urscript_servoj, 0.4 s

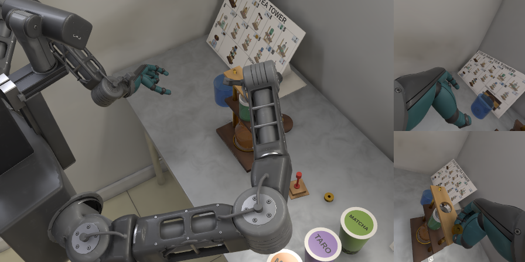R joints 106 46 -100 94 -93 57 -155, 625 -162 1085, 0 0 -100, 89 45 0, 20, tips 14 30 124, 24 65 125, 7 64 125, -10 42 59. L joints 124 40 -147 134 19 -72 -166, 537 172 997, 66 -47 -58, -58 -81 0, 47, tips 15 -4 124, 16 -89 126, 6 -44 74, -10 -40 66. Torso joints 330. Base. Camera -23 -696 2010, 38 50 -78, 73 -68 -8
servoj([1.8505, 0.8068, -1.7388, 1.6493, -1.6295, 0.9889, -2.7096]) # right
rq_move(203) # right
set_thumb([0.014, 0.030, 0.124]) # right
set_index([0.024, 0.065, 0.125]) # right
set_middle([0.007, 0.064, 0.125]) # right
set_ring([-0.010, 0.042, 0.059]) # right
servoj([2.1689, 0.6900, -2.5577, 2.3318, 0.3309, -1.2486, -2.8934]) # left
rq_move(130) # left
set_thumb([0.015, -0.004, 0.124]) # left
set_index([0.016, -0.089, 0.126]) # left
set_middle([0.006, -0.044, 0.074]) # left
set_ring([-0.010, -0.040, 0.066]) # left
set_torso([0.330])
set_base([0.000, 0.000, 0.0000])

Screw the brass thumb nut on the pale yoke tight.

servoj([1.9111, 0.7729, -1.8079, 1.6914, -1.7562, 1.0443, -2.3868]) # right
rq_move(247) # right
set_thumb([0.021, 0.064, 0.108]) # right
set_index([0.021, 0.046, 0.118]) # right
set_middle([0.005, 0.046, 0.117]) # right
set_ring([-0.010, 0.042, 0.056]) # right
servoj([2.1695, 0.6909, -2.5586, 2.3324, 0.3302, -1.2485, -2.8938]) # left
set_index([0.015, -0.089, 0.126]) # left
set_ring([-0.010, -0.041, 0.065]) # left
set_base([0.000, 0.000, -0.0002])
